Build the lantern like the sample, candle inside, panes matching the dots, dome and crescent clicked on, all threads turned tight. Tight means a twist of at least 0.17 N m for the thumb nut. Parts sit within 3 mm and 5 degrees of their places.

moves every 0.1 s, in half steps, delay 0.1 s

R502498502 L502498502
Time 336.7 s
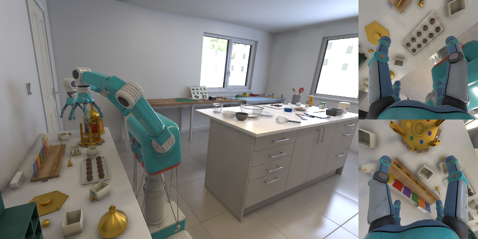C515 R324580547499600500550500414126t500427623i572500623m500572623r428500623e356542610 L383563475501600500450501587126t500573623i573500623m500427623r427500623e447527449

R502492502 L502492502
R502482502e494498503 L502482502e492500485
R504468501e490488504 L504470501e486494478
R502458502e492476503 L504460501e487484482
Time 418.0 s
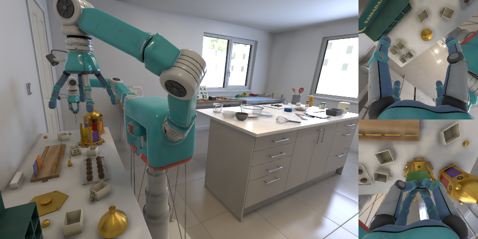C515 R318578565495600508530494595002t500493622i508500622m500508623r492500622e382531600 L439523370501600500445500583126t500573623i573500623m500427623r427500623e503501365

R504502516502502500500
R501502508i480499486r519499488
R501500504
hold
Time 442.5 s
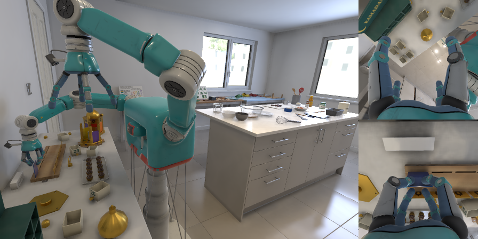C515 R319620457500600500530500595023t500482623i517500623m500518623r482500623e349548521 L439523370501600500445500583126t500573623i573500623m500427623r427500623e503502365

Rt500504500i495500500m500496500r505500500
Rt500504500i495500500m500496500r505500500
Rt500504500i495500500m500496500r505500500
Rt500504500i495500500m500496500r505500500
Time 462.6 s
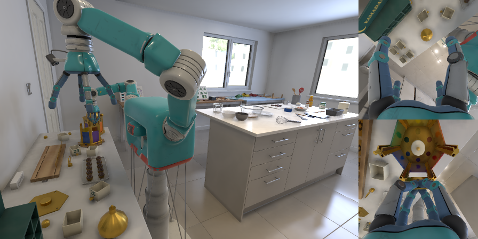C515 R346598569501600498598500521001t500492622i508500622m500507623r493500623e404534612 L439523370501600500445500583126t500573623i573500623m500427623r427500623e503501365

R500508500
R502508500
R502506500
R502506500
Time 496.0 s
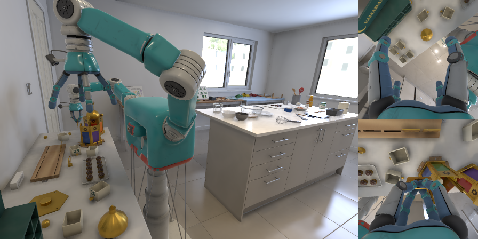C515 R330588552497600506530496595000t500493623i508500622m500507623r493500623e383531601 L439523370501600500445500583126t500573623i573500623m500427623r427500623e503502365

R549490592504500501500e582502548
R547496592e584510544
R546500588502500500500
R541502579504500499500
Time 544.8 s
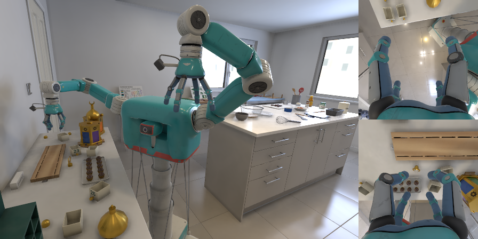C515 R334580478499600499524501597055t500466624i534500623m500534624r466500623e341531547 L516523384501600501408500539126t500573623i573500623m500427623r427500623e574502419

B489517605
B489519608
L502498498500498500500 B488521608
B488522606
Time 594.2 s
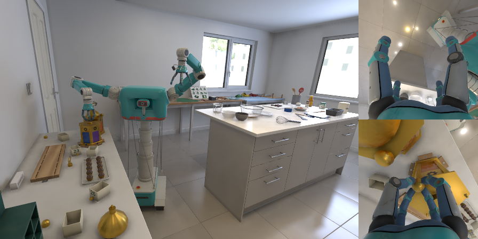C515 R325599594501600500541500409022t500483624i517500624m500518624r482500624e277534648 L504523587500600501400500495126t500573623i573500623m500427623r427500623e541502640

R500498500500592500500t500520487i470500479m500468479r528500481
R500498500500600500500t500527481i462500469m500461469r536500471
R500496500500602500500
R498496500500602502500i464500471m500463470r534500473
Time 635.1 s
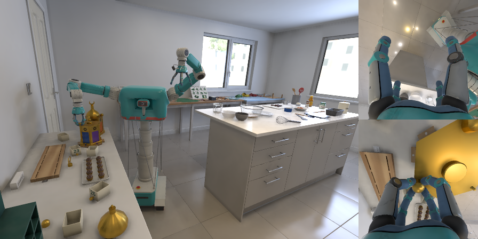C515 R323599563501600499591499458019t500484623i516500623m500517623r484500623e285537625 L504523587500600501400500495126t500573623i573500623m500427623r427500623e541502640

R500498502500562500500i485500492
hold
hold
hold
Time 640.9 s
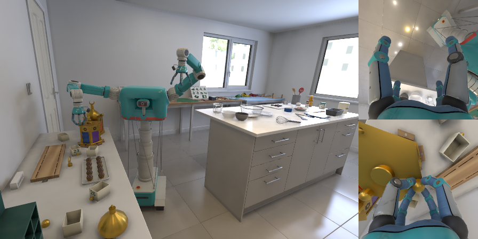C515 R324599563501600499405500469019t500485623i516500623m500517623r484500623e284540625 L504523587500600501400500495126t500573623i573500623m500427623r427500623e541502640

R498496502500606500500t500516491i476500486m500478488r521500488
R498496502500606500500m500479488e502492500
R498496502500604500500
R499496504502604500500
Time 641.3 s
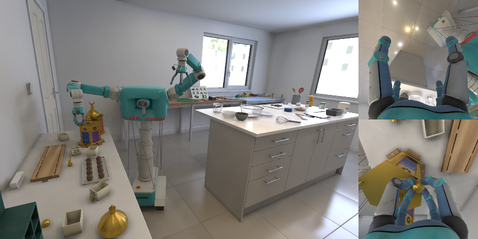C515 R323599563501600499412501547018t500485623i516500623m500517623r484500623e284539625 L504523587500600501400500495126t500573623i573500623m500427623r427500623e541502640

R499496504502606500500
R499496504500606500500
R501496504500606502500
R501498504502606500500e502492500
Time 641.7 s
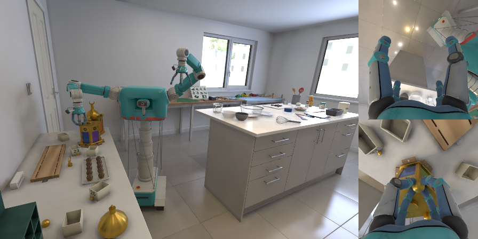C515 R323599563501600499472501596018t500485623i516500623m500517623r484500623e285539625 L504523587500600501400500495126t500573623i573500623m500427623r427500623e541502640

R501498504500604500500
R501496504500604500500
R501496504502606500500
R501498504502606500500
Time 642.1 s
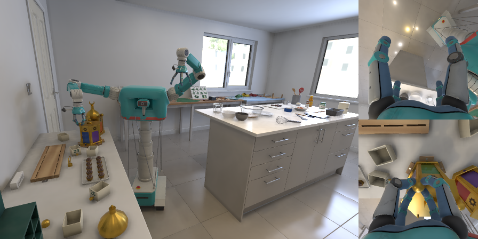C515 R323599563501600499549501587018t500485623i516500623m500517623r484500623e285538625 L504523587500600501400500495126t500573623i573500623m500427623r427500623e541502640

R501498504500606500500
R501496504500604500500
R501496504500604500500e502494500
R502498502500606500500
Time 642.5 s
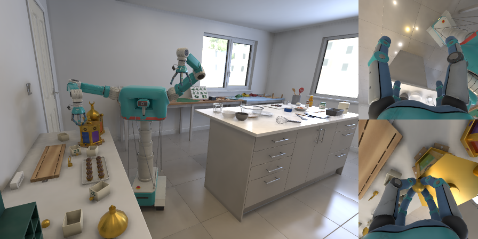C515 R323599563500600499597500526018t500485623i516500623m500517623r484500623e285538625 L504523587500600501400500495126t500573623i573500623m500427623r427500623e541502640

R502496502500606500500t500514492i479501488m499482491r518501490
R500496502500604500500t500513493i481501489m499485492r516501492
R500498502500598500500t500515492i479501488m499482491r518501491e502492500
R502498502500562500500t500512494i482501491m499485493r515501493
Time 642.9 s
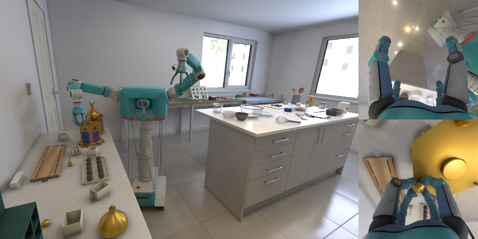C515 R323599563500600500586500450019t500485623i516500623m500517623r484500623e285537625 L504523587500600501400500495126t500573623i573500623m500427623r427500623e541502640

Ri482501491m499485493r515501493
Ri482501491m499485493r515501493
Rt500514493i480501489m499483491r517501491
Rt500511494i484501491m499486493r514501493
Rt500504498i494500497m500495498r505500498
R500498502500496498500t500499500i501500500m500501500r499500500
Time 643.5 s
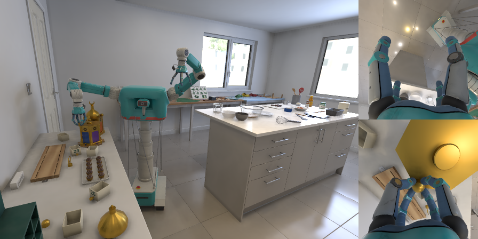C515 R323599563500600500576500435019t500485623i516500623m500517623r483500623e285536624 L504523587500600501400500495126t500573623i573500623m500427623r427500623e541502640

R500498502500488500500t500498500i502500500m500502500r498500500
R500498502500482500500t500497500i503500500m500503500r497500500
R500498500500466500500t500496500i504500500m500504500r496500500
R500496500500448500500t500495500i506500500m500505500r495500500
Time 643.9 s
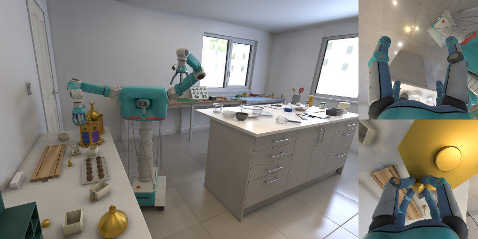C515 R323599563501600500583499444025t500481623i518500623m500520623r480500623e285537625 L504523587500600501400500495126t500573623i573500623m500427623r427500623e541502640

R500496502500426500500i504500500m500503500r497500500
R500498502498406500500
R498498502498396500500
R498496502500396500500
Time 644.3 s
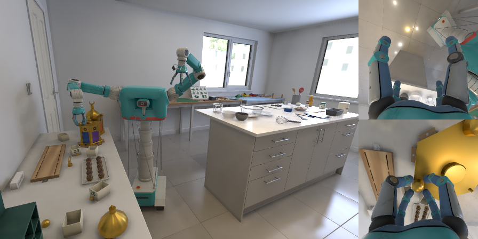C515 R324599563500600499600500501032t500477623i523500623m500523623r477500623e285538625 L504523587500600501400500495126t500573623i573500623m500427623r427500623e541502640

R500496500500396500500e502500498
R500498500500394500500
R500498502500394500500
R500498502500396500500
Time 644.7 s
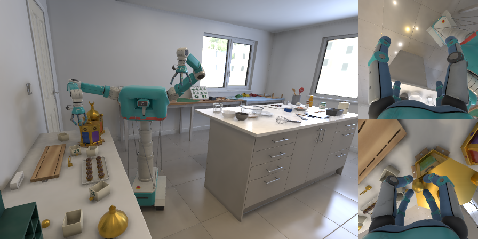C515 R323599563500600500569500572033t500477623i523500623m500523623r477500623e285538625 L504523587500600501400500495126t500573623i573500623m500427623r427500623e541502640

R500498502500394500500
R500496502500394500500e500500500
R500496502500394500500
R500496502500396498500
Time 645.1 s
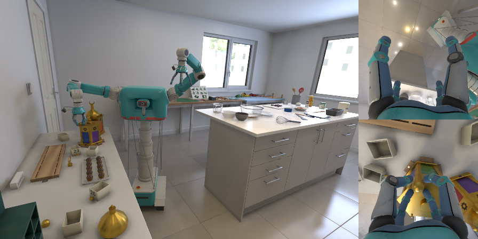C515 R323599563500600500496500600033t500477623i523500623m500523623r477500623e285539624 L504523587500600501400500495126t500573623i573500623m500427623r427500623e541502640

R500498500500396498500
R498498500498394500500
R500496502498394500500e500500500
R500496502500396500500
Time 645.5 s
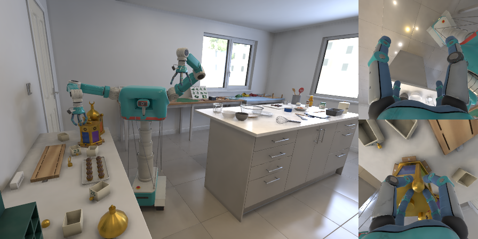C515 R323599563500600499433501574033t500477623i523500623m500523623r477500623e284540624 L504523587500600501400500495126t500573623i573500623m500427623r427500623e541502640

R500498502500396500500
R498498502500394500500
R500498502500394500500e500500500
R500496502500394500500
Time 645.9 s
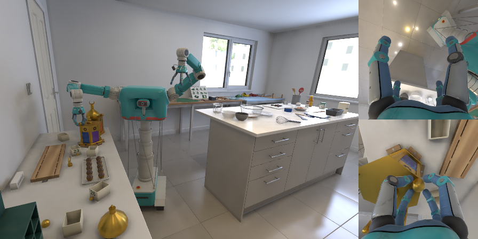C515 R323599563500600500400500494033t500477623i523500623m500523623r477500623e284540625 L504523587500600501400500495126t500573623i573500623m500427623r427500623e541502640

R500496502500394500500
R500498500500396500500
R500498500500396498500
R500498502500394500500e500500500
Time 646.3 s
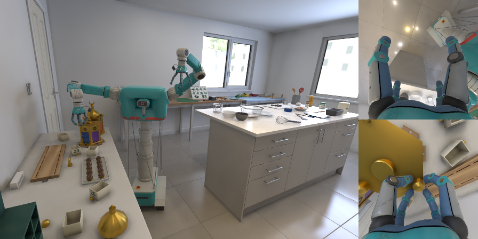C515 R323599563500600499435500424033t500477623i523500623m500523623r477500623e284541624 L504523587500600501400500495126t500573623i573500623m500427623r427500623e541502640

R498496502500394500500
R500496500500396500500
R500498502500396500500
R500496502500402500500
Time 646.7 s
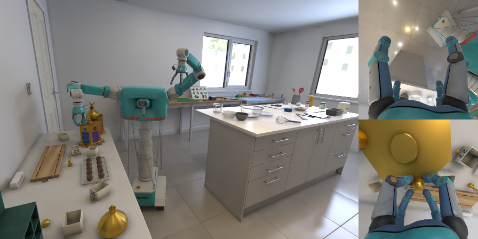C515 R323599563500600500509500400033t500477623i523500623m500523623r477500623e284542624 L504523587500600501400500495126t500573623i573500623m500427623r427500623e541502640

R498498502500438500500
hold
hold
hold
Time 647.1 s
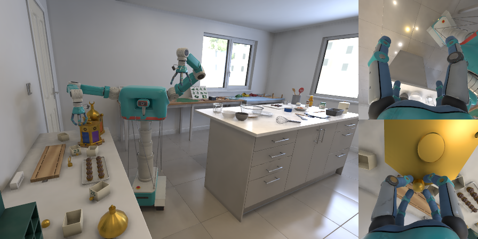C515 R323599563500600500544500410033t500477623i523500623m500523623r477500623e284542624 L504523587500600501400500495126t500573623i573500623m500427623r427500623e541502640

Rt500505500i494500500m500495500r505500500
R500496500500504500500
R500496500500512500500t500505500i494500500m500495500r505500500
R500496500500518500500t500505500i494500500m500495500r506500500
R500498500500534500500t500505500i498500499m500495500r505500500e500494502
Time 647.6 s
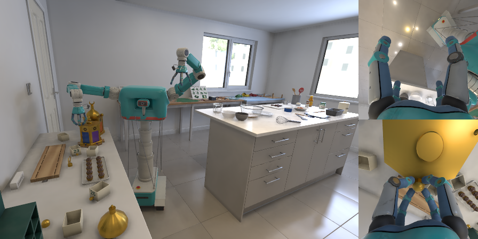C515 R323599563500600500539500408023t500482623i518500624m500519623r482500623e284542624 L504523587500600501400500495126t500573623i573500623m500427623r427500623e541502640

R500498502500552500500t500501500i499500499m500499500r503500500
R500498502500576500500t500511494i482500491m500485492r516500492
R500498500500596500500t500521487i469500480m500472481r528500481
R500498500500606500500t500521487m500472481r529500480
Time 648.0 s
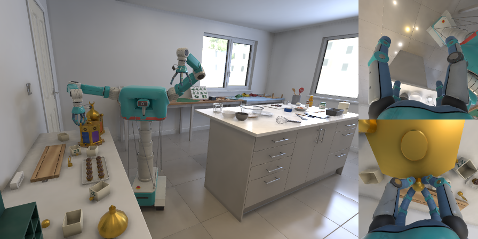C515 R323599563501600500493500400019t500484623i516500623m500517623r484500624e284542624 L504523587500600501400500495126t500573623i573500623m500427623r427500623e541502640

R500496500498608500500m500473482r528500481
R500496500498608500500e502492500
R500496500500610500500t500521487i470500479m500472481r529500480
R500496500500610500500t500523484i467500475m500469477r532500476
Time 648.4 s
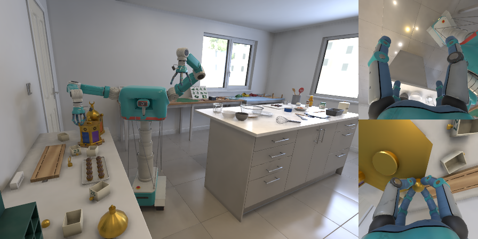C515 R323599563501600499422500437018t500485623i516500623m500516622r484500623e284541624 L504523587500600501400500495126t500573623i573500623m500427623r427500623e541502640

R500496500500608500500t500525482i464500472m500466474r535500472
R500496500500608500500t500526481i463500470m500465472r536500470
R500494500500608500500e502492500
R500494502500608500500
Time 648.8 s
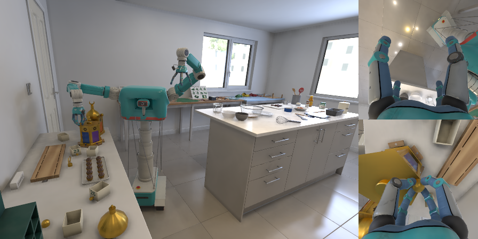C515 R324599563501600500401501514017t500485622i515500623m500516622r485500623e285540624 L504523587500600501400500495126t500573623i573500623m500427623r427500623e541502640

R500494502500608500500
R500494502500610500500t500524484i466500474m500467475r533500474
R500494502500610502500t500518489i472500482m500473483r527500482
R500494502500608502500e502492500
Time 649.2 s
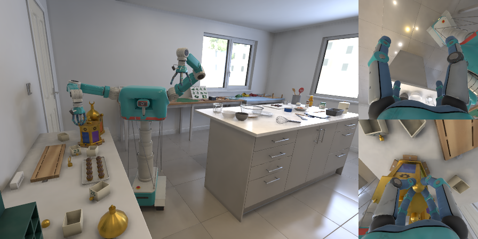C515 R323599563501600499443501582018t500485622i515500623m500516622r485500623e285540624 L504523587500600501400500495126t500573623i573500623m500427623r427500623e541502640

R500496502500608500500
R500496502500608500500r527500481
R500496502500608500500
R500496502500608500500
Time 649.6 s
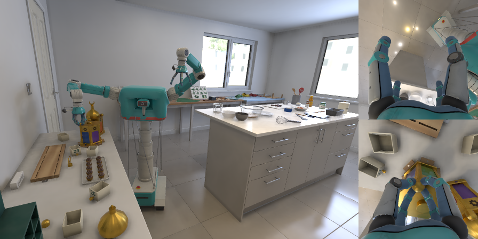C515 R323599563500600500521500598018t500485623i516500623m500516622r484500623e285539624 L504523587500600501400500495126t500573623i573500623m500427623r427500623e541502640

R500496502500608500500
R500496502500610500500e502492500
R500496502500606500500
R500496502500586500500
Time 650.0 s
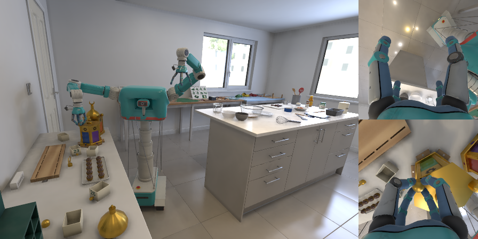C515 R323599563500600499586500551018t500485623i516500623m500516622r484500623e285538624 L504523587500600501400500495126t500573623i573500623m500427623r427500623e541502640

R500496502500566500500
R500496502500558500500
R500496502500556500500
R500496502500556500500
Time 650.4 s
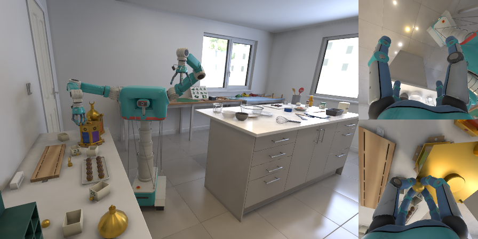C515 R323599563500600500600500502018t500485623i516500623m500516622r484500623e285538624 L504523587500600501400500495126t500573623i573500623m500427623r427500623e541502640

R500496502500556500500t500520488i470500480m500471481r529500480
R500496502500556500500t500523485i467500476m500468477r532500476
R500496502500556500500t500525483i464500472m500466473r535500472e502494500
R500494502500556500500t500526482i463500471m500465472r536500470
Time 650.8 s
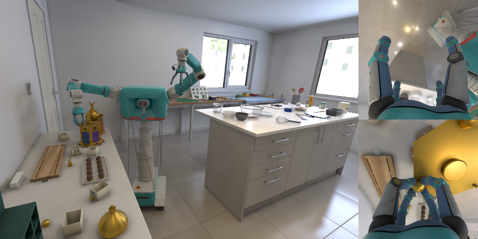C515 R323599563500600500592499461018t500485622i516500623m500516622r485500623e285537624 L504523587500600501400500495126t500573623i573500623m500427623r427500623e541502640

R502494502500554500500
R500494500500534500500
hold
R500496502500498500500
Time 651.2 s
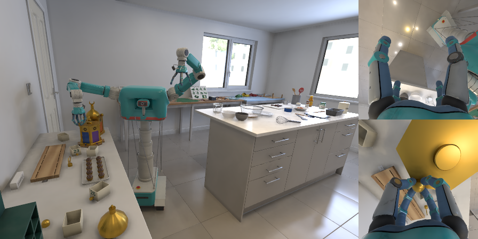C515 R323599563500600500576500435018t500485622i516500623m500516622r485500623e285537624 L504523587500600501400500495126t500573623i573500623m500427623r427500623e541502640

hold
hold
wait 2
R500496502500500500500t500520487i470500480m500471480r529500479
R500496502500496500500t500507497i489500495m500489495r511500495
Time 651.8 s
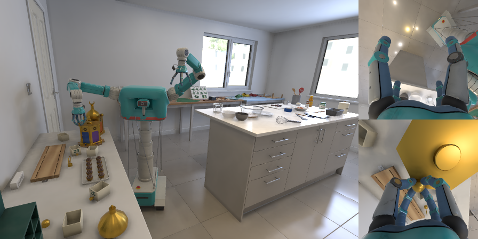C515 R323599563500600500578500437018t500485622i516500623m500516622r485500623e285537624 L504523587500600501400500495126t500573623i573500623m500427623r427500623e541502640

R500496502500490500500t500499500i501500500m500501500r499500500
R500496502500484500500t500498500i502500500m500502500r498500500
R500498502500468500500t500497500i503500500m500503500r497500500
R500498502500450500500t500497499i503500499m500503499r497500499
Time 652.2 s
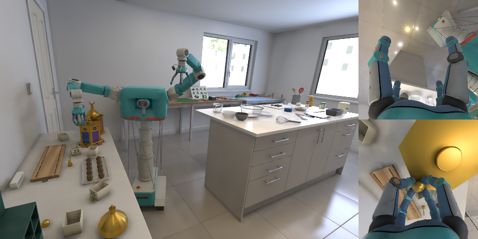C515 R323599563500600500584500446023t500482623i518500624m500518623r482500623e285537624 L504523587500600501400500495126t500573623i573500623m500427623r427500623e541502640

R500498502500430500500t500495500i505500500m500505500r495500500
R500498502500416500500m500503500r496500500
R500498502500410500500
R500496502500408498500m500501500
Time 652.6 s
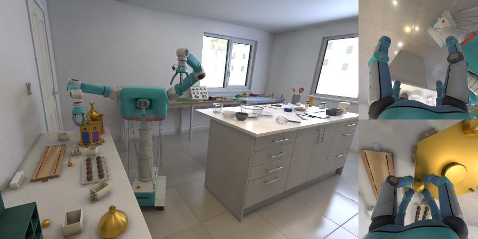C515 R323599563500600500600500498031t500477623i522500623m500522623r478500623e285538624 L504523587500600501400500495126t500573623i573500623m500427623r427500623e541502640

R500496502500406498500
R498496500498406500500e500496502
R500496500498408500500
R500496502500408500500
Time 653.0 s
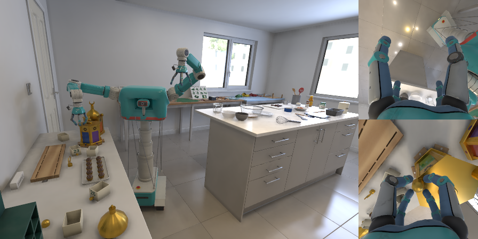C515 R323599563500600500577500563032t500477623i523500623m500523623r477500623e285538624 L504523587500600501400500495126t500573623i573500623m500427623r427500623e541502640

R500498502500408500500
R500498502500414498500
R500496502500446500500
R498496502500480500500
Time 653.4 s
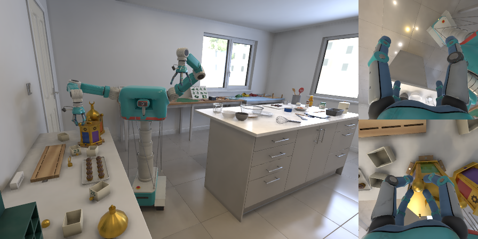C515 R323599563501600500524500597033t500477623i523500623m500523623r477500623e285539624 L504523587500600501400500495126t500573623i573500623m500427623r427500623e541502640

R500498502
hold
Rt500504500i495500500m500497501r504500500
Rt500505500i494500500m500496501
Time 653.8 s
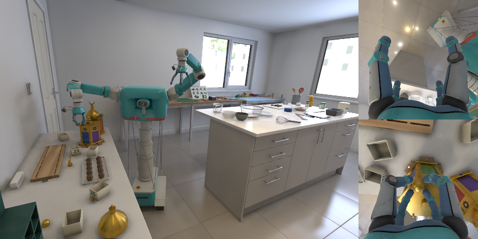C515 R323599563500600500520500598032t500478623i523500623m500523623r477500623e285539624 L504523587500600501400500495126t500573623i573500623m500427623r427500623e541502640

R500498500t500505500m500496500r505500500
Rt500505500i494500500m500494500r505500500
Rt500505500i494500500m500494500r505500500
Rt500499500i499500499r505500500
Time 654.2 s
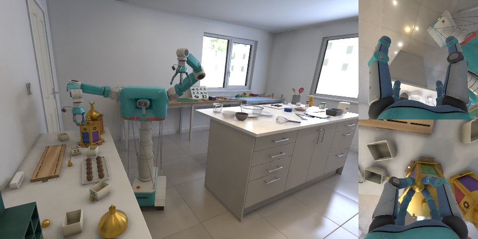C515 R323599563500600500520500598022t500483624i517500625m500518624r482500624e285539624 L504523587500600501400500495126t500573623i573500623m500427623r427500623e541502640

Rt500506497i489500495m500491496r509500496
Rt500517490i474500484m500476485r523500486
Rt500526483i464500472m500466473r534500473
Rt500527481i462500469m500464470r536500471
Rm500465471r535500471
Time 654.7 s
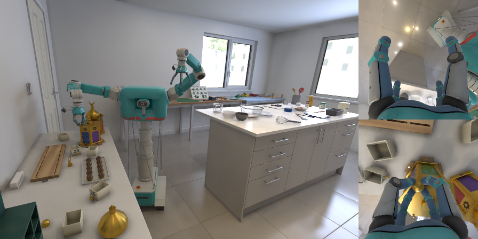C515 R323599563500600500520500598018t500484622i516500623m500516623r484500622e285539624 L504523587500600501400500495126t500573623i573500623m500427623r427500623e541502640

Rt500526482r535500472
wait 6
R500494502500504500500
R500494502500512500500
R500494502500522500500
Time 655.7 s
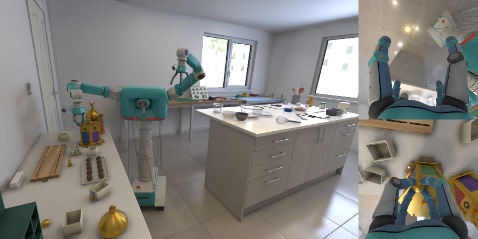C515 R323599563500600500523500597018t500484622i516500623m500516623r484500622e285539624 L504523587500600501400500495126t500573623i573500623m500427623r427500623e541502640

R500494502500536500500
R500496502500492500500
hold
hold
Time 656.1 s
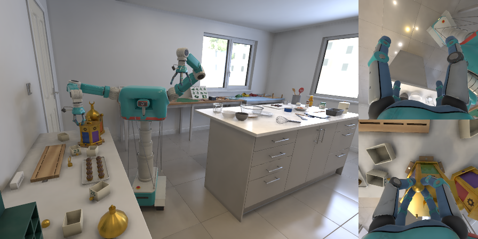C515 R323599563500600500524500597017t500485622i515500623m500515623r484500622e285540624 L504523587500600501400500495126t500573623i573500623m500427623r427500623e541502640

Ri464499471
R500496502
R500496502500504500500
R500496502500514500500
R500496502500520500500
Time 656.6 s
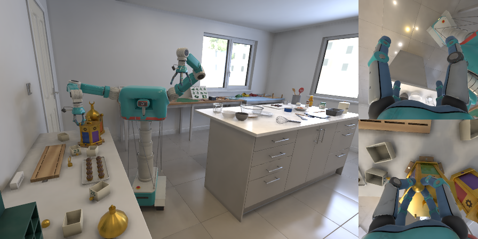C515 R323599563500600500527500596017t500485622i515500623m500515623r484500622e285540624 L504523587500600501400500495126t500573623i573500623m500427623r427500623e541502640

R500496502500524500500
R500496502500522500500
hold
hold
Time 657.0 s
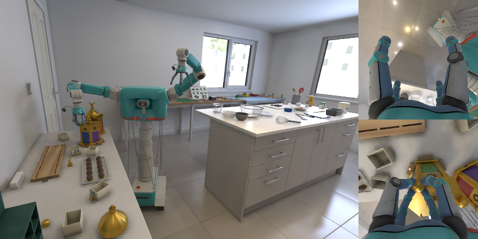C515 R323599563500600500541499591018t500484622i516500623m500516623r484500622e285540624 L504523587500600501400500495126t500573623i573500623m500427623r427500623e541502640

Rt500522486i467499476m500469477r531499477
R500494502t500510495i485500492m500485492r515500492
Rt500499500i501500500m500501500r500500501
R500492502t500498500i502500500m500502500r498500500
R500486502t500497500i502500500m500502500r497500500
R500476502t500497499i503500499m500503499r497500499
